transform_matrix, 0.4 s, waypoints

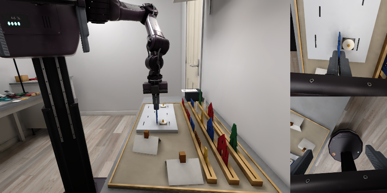R 438 69 378, 0 0 -100, 0 -100 0, 110. L 192 421 115, 0 1 -100, 56 83 1, 2. Base. Camera 739 104 349, -87 41 -27, 45 89 -7
right matrix: 1.000 0.000 -0.002 0.438 0.000 -1.000 -0.002 0.069 -0.002 0.002 -1.000 0.378; gripper: 0.110
left matrix: -0.830 0.558 -0.002 0.192 0.558 0.830 0.007 0.421 0.006 0.005 -1.000 0.115; gripper: 0.002
base: 0.000 0.000 0.000

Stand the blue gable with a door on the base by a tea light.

right matrix: 1.000 0.000 -0.001 0.438 0.000 -1.000 -0.001 0.069 -0.001 0.001 -1.000 0.378
left matrix: -0.830 0.558 -0.002 0.193 0.558 0.830 0.007 0.420 0.005 0.005 -1.000 0.106; gripper: 0.000
